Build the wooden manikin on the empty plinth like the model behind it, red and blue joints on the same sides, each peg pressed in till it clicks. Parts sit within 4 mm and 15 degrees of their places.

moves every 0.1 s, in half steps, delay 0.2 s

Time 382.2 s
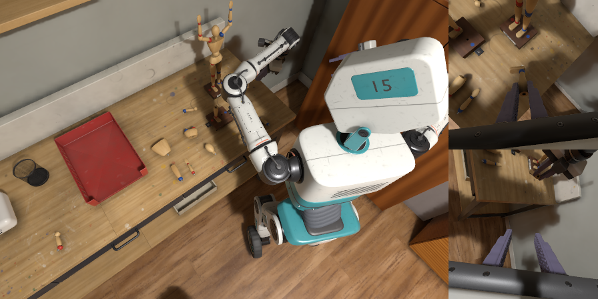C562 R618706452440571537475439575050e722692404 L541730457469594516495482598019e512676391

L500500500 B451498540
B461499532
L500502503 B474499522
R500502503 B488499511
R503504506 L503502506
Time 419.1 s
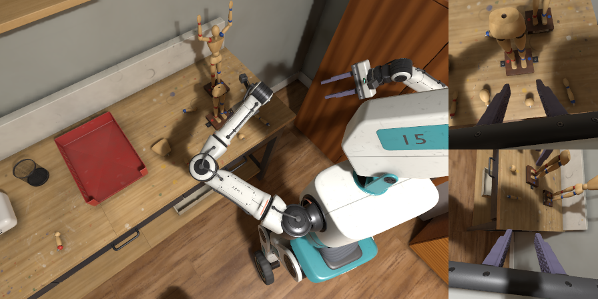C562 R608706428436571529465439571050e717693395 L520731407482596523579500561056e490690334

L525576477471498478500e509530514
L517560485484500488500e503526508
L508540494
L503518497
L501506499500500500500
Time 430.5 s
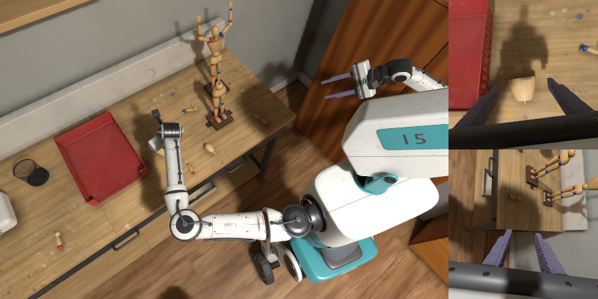C562 R608706428436571529464439571050e717692395 L438746386468588535573499568106e478693290

hold
hold
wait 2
L500500503
L500498503
hold
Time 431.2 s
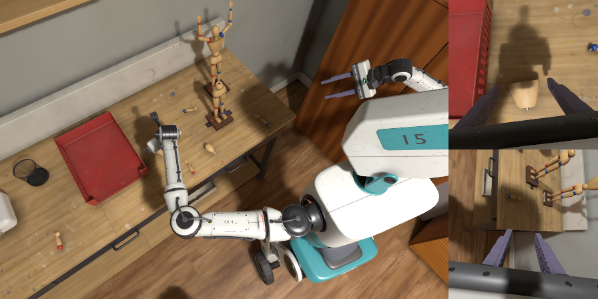C562 R608706428436571529464439571050e717692395 L436749387467588535573500568106e478694291

hold
hold
L496518504
L492534509
L490542510
L492536509500500500460
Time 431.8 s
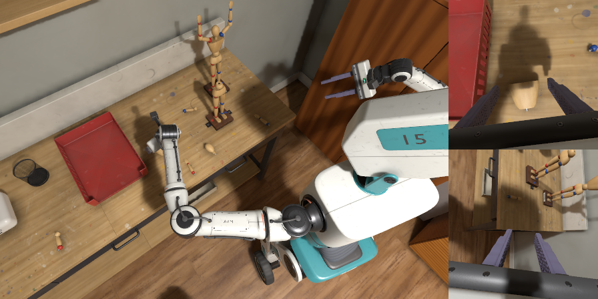C562 R608706427436571529465439571050e717692395 L436751388467588535573500568106e478694292

L493526504499500501460
L497516503500500500460
hold
L500502500500500500460
L499498501500500500460
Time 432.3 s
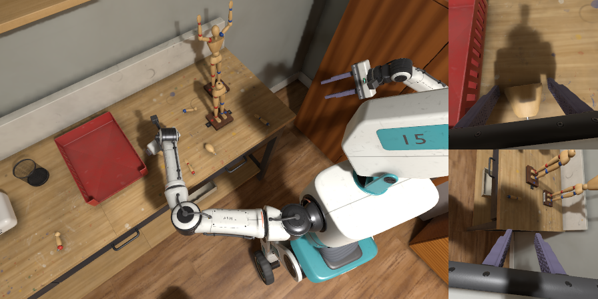C562 R608706428436571529464439571050e717692395 L434759389467588535573500568091e478696294

L500498500500500500490
L500498500500500500490
L500498500500500500490
hold
hold
L503482503
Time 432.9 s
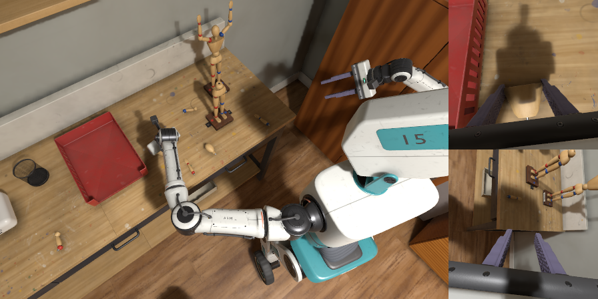C562 R608706428436571529464439571050e717692395 L434759390468588535573500568078e478696294

L510460507501500501500
L526432516504500504500
L542412526509500508500
L552402533517502514500e501478487
L556404537525504521500
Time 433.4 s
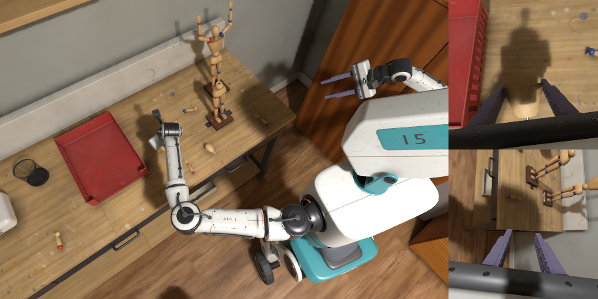C562 R608706428436571529464439571050e717692395 L439745393465585538573500568078e478694294

L558410538530504523500
L560414541533504526500
L560418541536504529500
L560420541538504530500
L560422541538504530500
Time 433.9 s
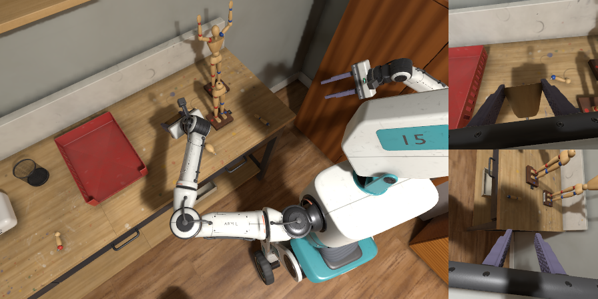C562 R608706428436571529464439571050e717692395 L456720404449560561576498566078e478691289

L560424541536504532500
L563426541538504533500
L563426541539504532500
L563426541539504532500e504504554
Re499500501 L565428542539502534500e507504565
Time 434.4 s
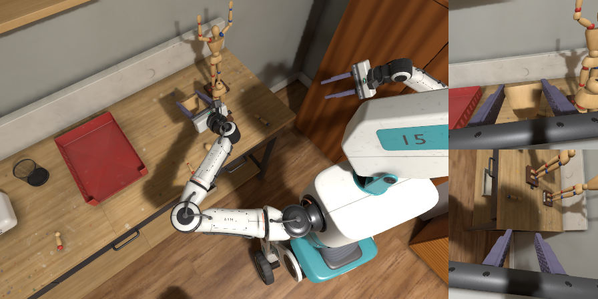C562 R608706428436571529464439571050e717692395 L473699415439518577578498562078e478693297

L569428543539502534500
L570434542536502532500
L569442541532502527500
L566458538525502521500
L547484526514502511500
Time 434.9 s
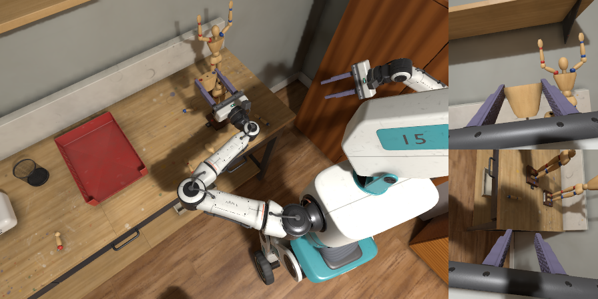C562 R608706428436571529464439571050e717693395 L492681426442474577580500560078e482696317

L526504513
L509508505
hold
hold
hold
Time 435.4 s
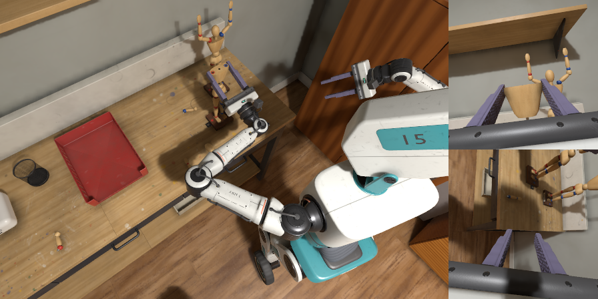C562 R608706428436571529464439571050e717693395 L499680430444466576580500559078e485698324

hold
L500504500
L501508501500500503500
L501510501
L500510500
L500508500
L500508500
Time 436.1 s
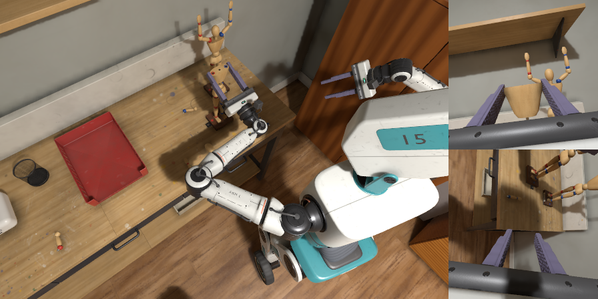C562 R608706428436571529464439571050e717693395 L499682430445465576580501559078e485699324

hold
hold
hold
L500510500
L500520500
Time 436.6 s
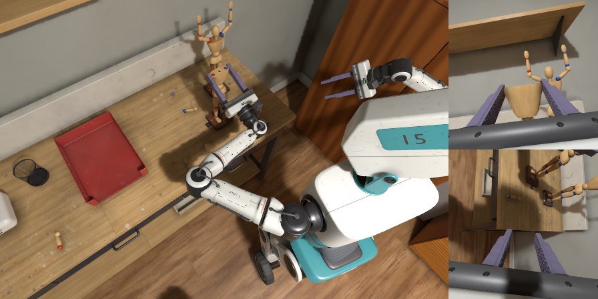C562 R608706428436571529464439571050e717693395 L499683430445466576580501559078e485699324

L500524500
L499532501e500504500
L497534503
L497530503
L500520503
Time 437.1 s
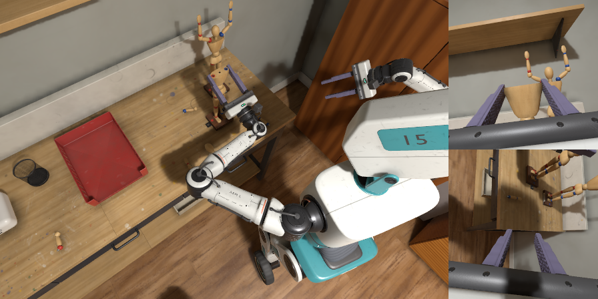C562 R608706427435571529465439571050e717692395 L499684430445462575580500559078e486700325

L499510501
L499502501
L499494501
hold
hold
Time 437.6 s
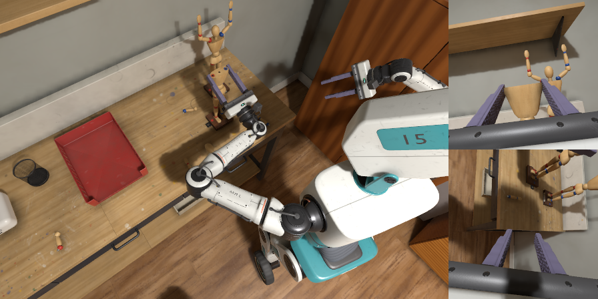C562 R608707428436571529464439571050e717693395 L499684430445465576581501559078e485699324

hold
L501496499501500501516
L501498499
hold
L500500500500500500500
hold
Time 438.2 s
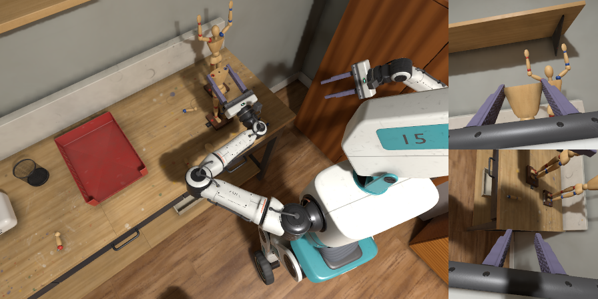C562 R608706428436571529464439571050e717692395 L499684430444465576580501559078e485699324

hold
hold
hold
hold
hold
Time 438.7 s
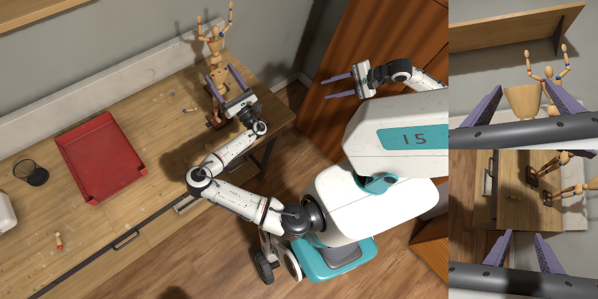C562 R608706428436571529464439571050e717692395 L499684430444465576580501559094e485699324

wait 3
L507506484
L515516467497500497500
L516540449485498486500
L511562436474496478500
L504572435465496470500e486492468
L496578444459496464491
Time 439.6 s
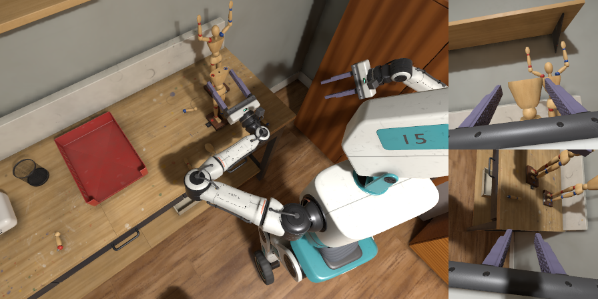C562 R608706428435571529464439571050e717692395 L502691422442475578580500560094e483701320

L487578452457494462500
L485576458457494462482
L485576452457494462500
L487576447457494462479
L489576439457494462500
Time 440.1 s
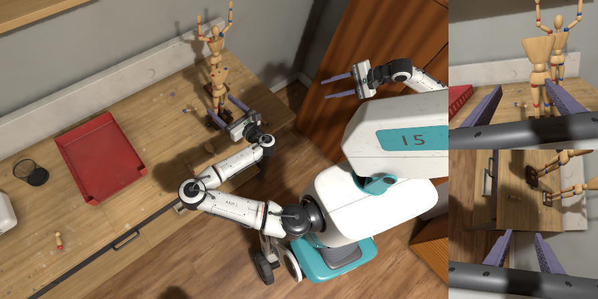C562 R608706428435571529465439571050e717693395 L499711407439526575577497564078e480698311

L488578437458492463491
L487580438459492464500
L486584442458494466500
L485584452465494470500e496498469
L482576467474494478500
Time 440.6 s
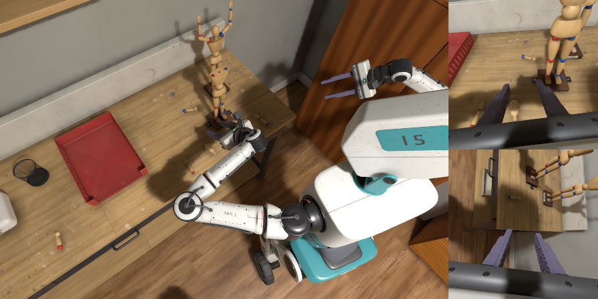C562 R608706428435571529465439571050e717693395 L495733391452571552572498570058e478697300

L484558482484498488500
L490540493
L496518499
L500504500
L500500500
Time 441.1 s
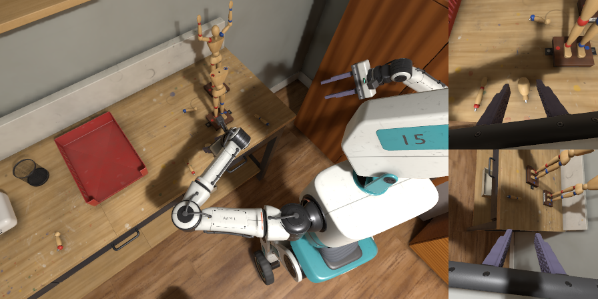C562 R608707428436571529464439571050e717693395 L492749384461584537570500572058e478698296

hold
L499502501
L496516504
L492532509
L489538512
L489536512501498499460
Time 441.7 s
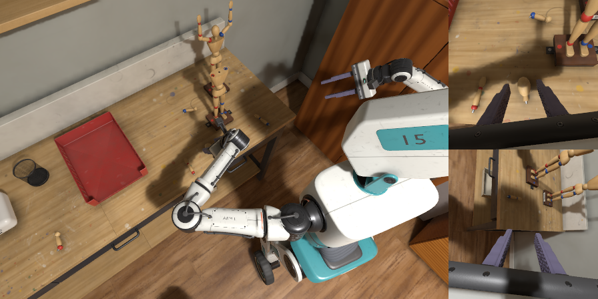C562 R608706428436571529465439571050e717693395 L491752385461584537570500572058e478699296

L493526507501498499460
L496516504500500500460
L499506501500502500460
L500502500500500500490
L500502500500500500490
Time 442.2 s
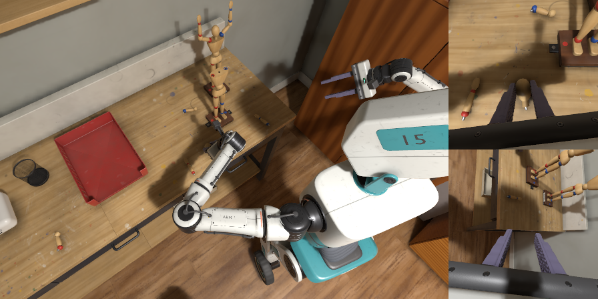C562 R608706427435571529465439571050e717693395 L489758387461584537569500572031e478701296

L500502500500500500490
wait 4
L500484500
L500462503
L503426511
L505400518503502503500
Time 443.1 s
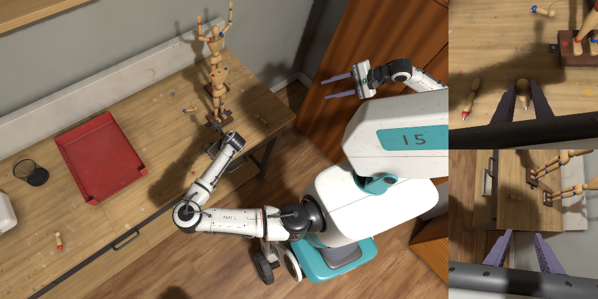C562 R608706428436571529464439571050e717693395 L489756387461584538569500572031e478700297

L506386525510506507500
L508384532520510511500
L508388538527512515500
L509392539533514518500e498480490
L510396542539516520500e500484486
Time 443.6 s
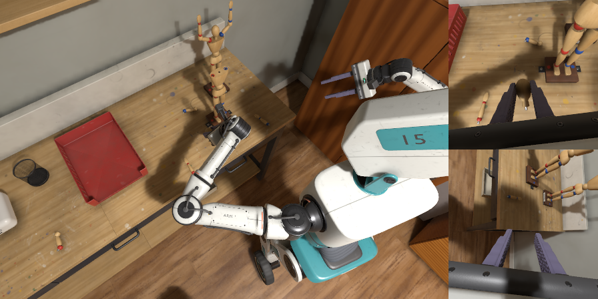C562 R608706428436571529464439571050e717693395 L491727394459577548573496568031e478694301

L508398541540516522500e500490483
L510404542542516523500
L510406545543516524500
L510408545545516526500
L511410544545516526500
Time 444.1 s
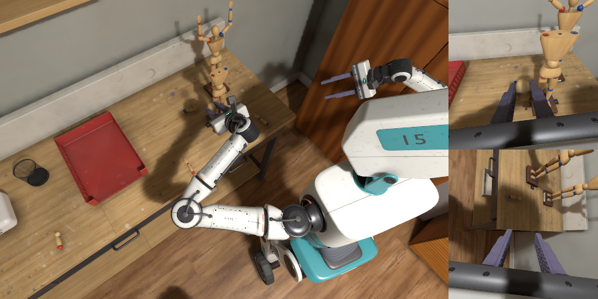C562 R608706428436571529464439571050e717693395 L493699406456545578584490554031e478692297

L514414543546516527500
L514416546547516528500
L513420548547514528500
L514428549547514528500
L514448552542510526500
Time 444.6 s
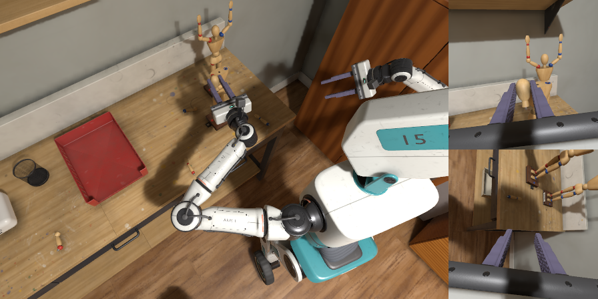C562 R608706428436571529465439571050e717693395 L497675418463497593593493536031e478696297

L514474549532508519500
L511502532517504511500
L505520513
L501516501501500501500
L500506500
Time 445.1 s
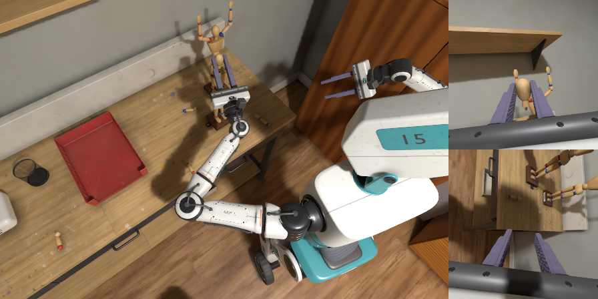C562 R608706428436571529464439571050e717693395 L500668429473466590596500528031e480703305

Le500494500
hold
hold
L499506499
L500510500
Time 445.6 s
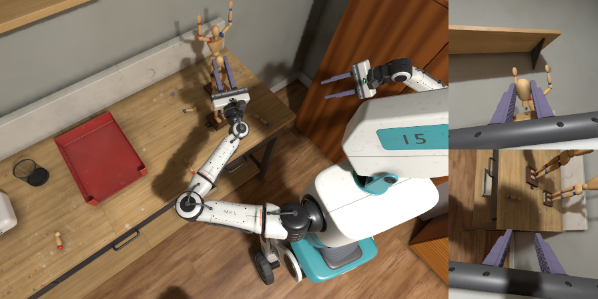C562 R608706428436571529464439571050e717692395 L500669429474465590596500528031e480703305

L500510500
L500508500
L500508500
L500508500
L500506500
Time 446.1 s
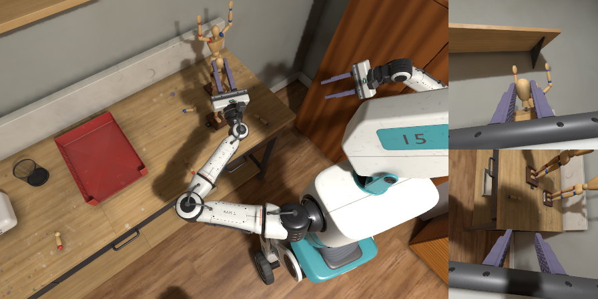C562 R608706428436571529464439571050e717693395 L500671429474465590596500528031e480704305

hold
hold
hold
L500510500
L500520500
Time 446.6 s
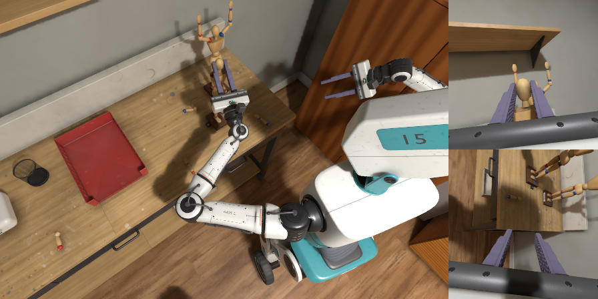C562 R608706428436571529464439571050e717692395 L500672429474465590596500528031e480705305

L500524500
L497532503
L499534504
L497530506
L497520506
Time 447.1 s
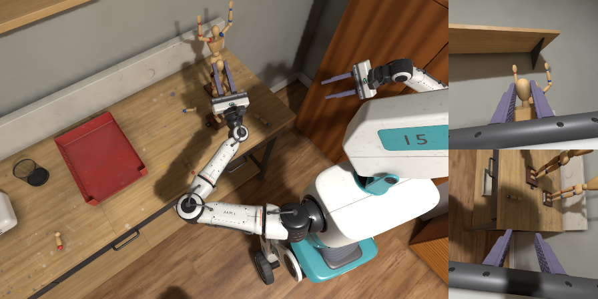C562 R608706427435571529465439571050e717692395 L500673429474462589596501528031e480706305

L499510504
L497502503
L497496500
L499494499499500499500
hold
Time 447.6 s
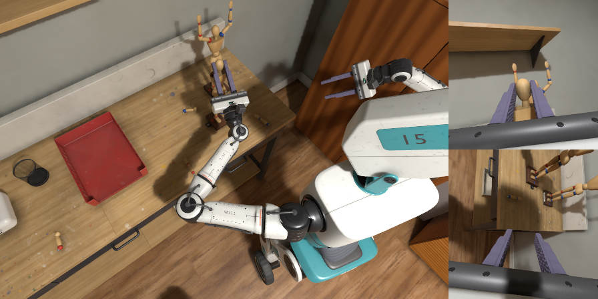C562 R608706428436571529464439571050e717693395 L500673429474465590596500528031e480705304

hold
L500496500500500500516
L500500500
hold
hold
L501502501
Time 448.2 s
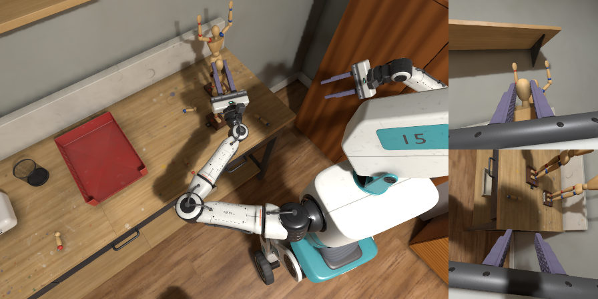C562 R608706428436571529464439571050e717692395 L500673429473466590596500528045e480705304

hold
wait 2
R516490498500502500500 L505506483
R534480496499506499500 L513514466
R566470491497516497500 L523534447491500497500
R593468489497526494500 L532560443479500493500
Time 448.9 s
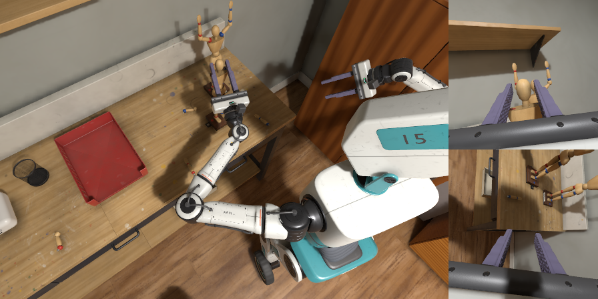C562 R610705427436571529465439571050e719692393 L501674427473466590596500528047e479705302

R609468487497534494500 L534574464464498488500
R614470487494538494500 L532582492453496483500e499480518
R616474489496538496500 L536580506449496482500e500472541
R617476487497538494500 L541574503446498482500e506474555
R618476486498540496500 L551570490443498482500
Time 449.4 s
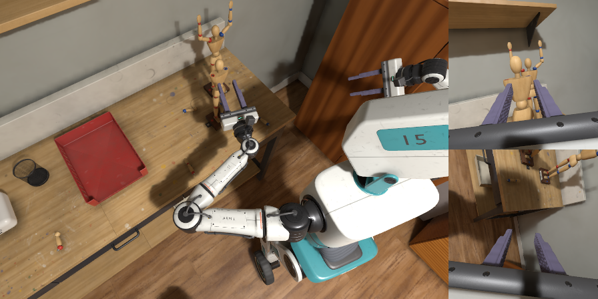C562 R637696424449574543485443581050e733690378 L509692418470497595595499530047e479701300

R617476487500540497500 L555570477446498482503
R617478487501538499500 L557570463449498482500
R617478487501538499500 L553572453450498483500
R618478486503538500500 L547572451456498486500
R617478487504538501500e518518446 L541570454463498487500
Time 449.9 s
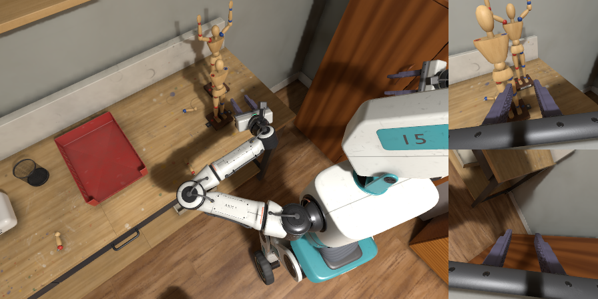C562 R666690421467575558511442581050e740691363 L522709414471543586595499532047e481696313

R611482487504534501500e510520449 L534560461471498489500
R602484489504530501500e511516447 L523550470480498495500
R583490491504524501500e510508440 L515536478489498497500
R565492493504516498500e508496436 L508522486
R545496496501508499500e504494449 L503510494
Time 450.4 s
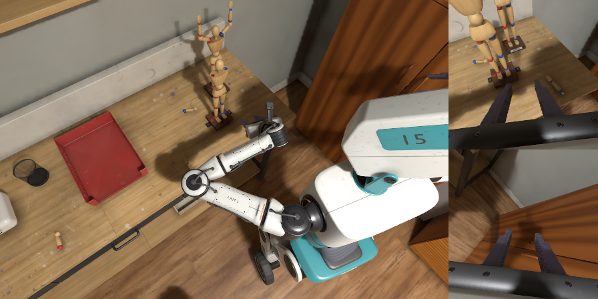C562 R700685416488572569540440570050e745697343 L532727401475570567594500534050e484696322

R527500498e502496466
R511502500
R503500500 L500500500
hold
R500500500
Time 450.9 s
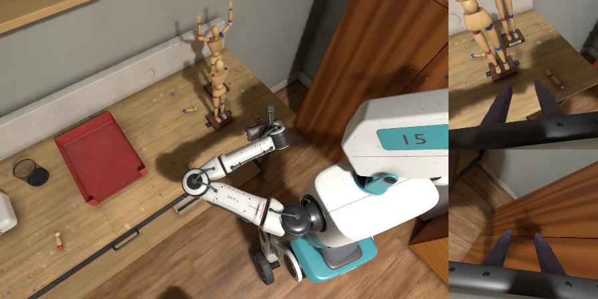C562 R708684415492571570543439567050e746696335 L533729400475571566594500535050e484697322

hold
B501500505
B501500514
B500500525
R499500501 B500500535
L499500499 B500500544
R499500501 B500500553
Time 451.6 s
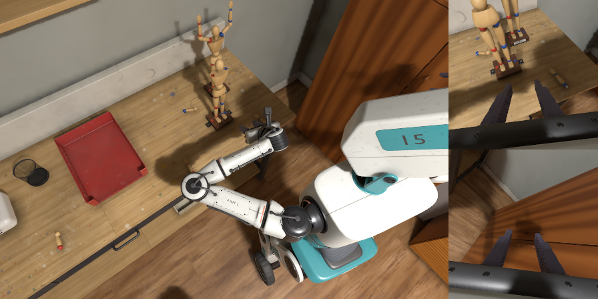C562 R702684420488571569539439569050e743696344 L528729396472571565592500540050e483697313

R497500500 B500500560
L499500499 B500500566
B500500571
R499500501 B500500575
B500500578
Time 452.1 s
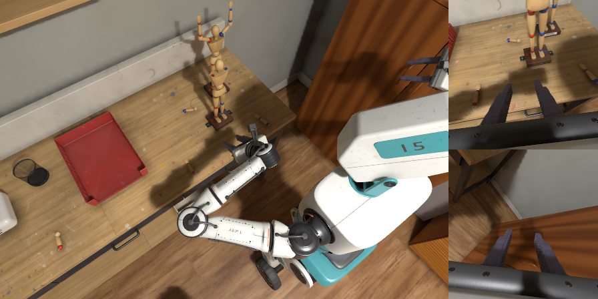C562 R673684437473571565523439576050e729695373 L509729373458571557581500559050e484697281

B500500579
L501500499 B500500578
B500500577
B500500574
B500500569
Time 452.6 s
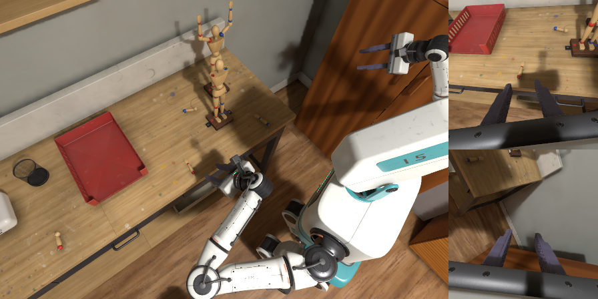C562 R630684448455571554499439579050e703695404 L493729338443571542560500580050e496697242

B500500564
B500500557
R503500500 L499500501 B500500550
B500500541
B500500531
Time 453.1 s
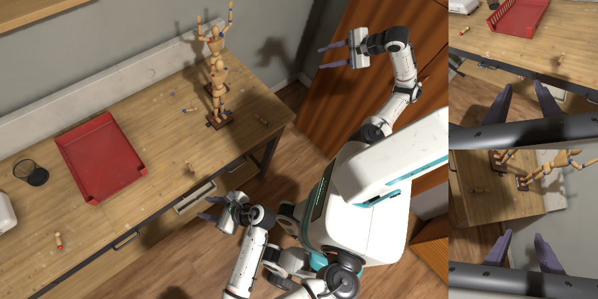C562 R594684447443571541480439577050e677695421 L487729307435571527538500593050e514697216

L501500501 B500500521
B500500511
R503500500 L500500503 B503500503
B512500500
B525500500
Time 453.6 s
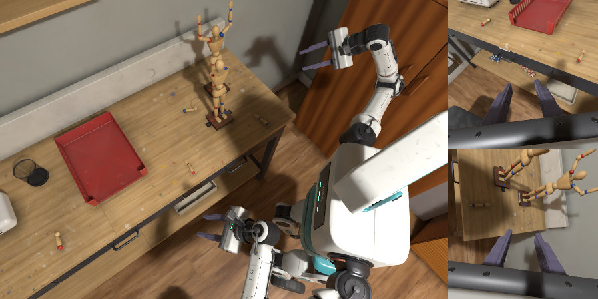C562 R582684444440571536473439575050e668696425 L487729295433571521530500596050e519697209

R493502502500500500500 B538500500
B549500500
R499500501 B556500500
B560500500
B562500500
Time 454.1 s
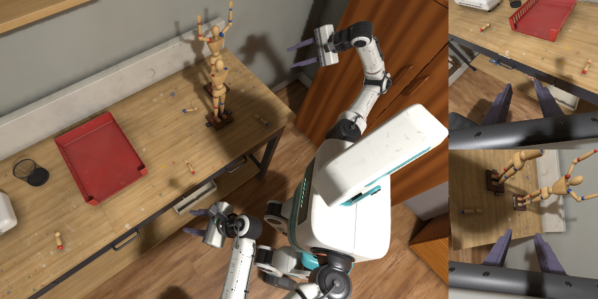C562 R564684449439571536474439575050e647696431 L470729301432571521530500596050e498697216

B560500500
B555500500
B547500500
B537500500
B524500500
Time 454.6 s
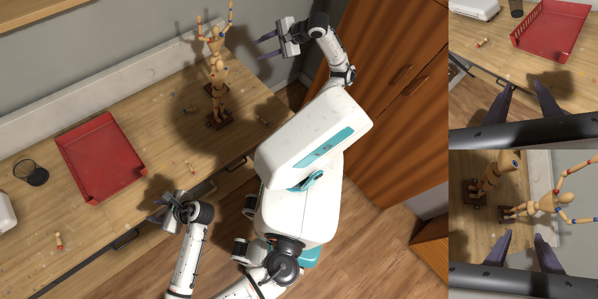C562 R533684459440571536473439575050e617696440 L438729310433571521530500596050e468697225

B511500500
B502500497
B499500489
B499500478
L499500501 B500500467
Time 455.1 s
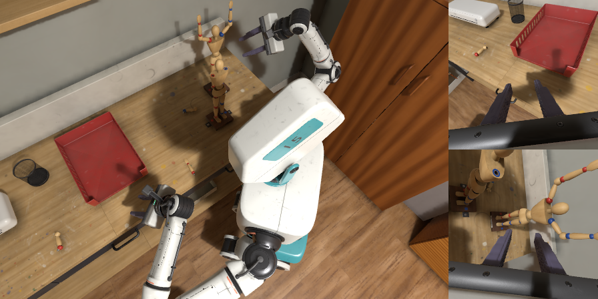C562 R525684461440571537474439575050e613696441 L430729314433571521530500595050e461697228

R501500501 B501500458
R503500500500502500500 B501500450
B500500443
L501500501500502500500 B500500436
R501500501 B500500430
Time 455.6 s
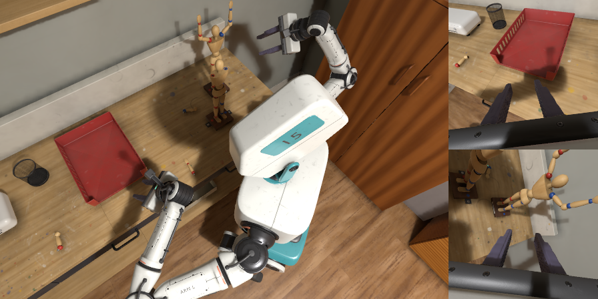C562 R548684465447571546486439578050e633696430 L430729333437571531544500590050e447697246

R501500501 B500500426
B500500423
B500500422
B500500422
B500500423
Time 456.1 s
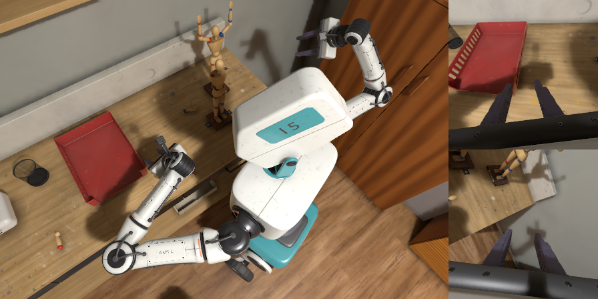C562 R589684462461571559509439579050e661696404 L440729368448571548568500573050e431697280

B500500425
B500500429
B500500435
B500500442
B500500449
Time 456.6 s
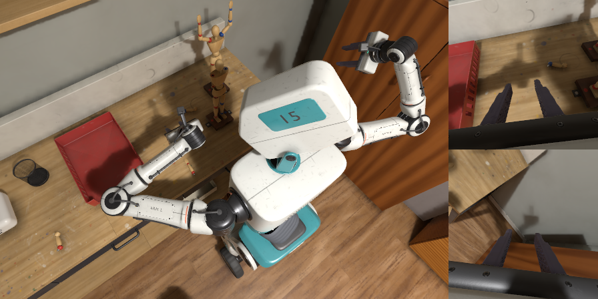C562 R628684448480571568530439573050e681696373 L459729400464571561586500551050e425697317

B500500457
R499500501 B500500466
B500500476
L499500499 B500500487
R497500500
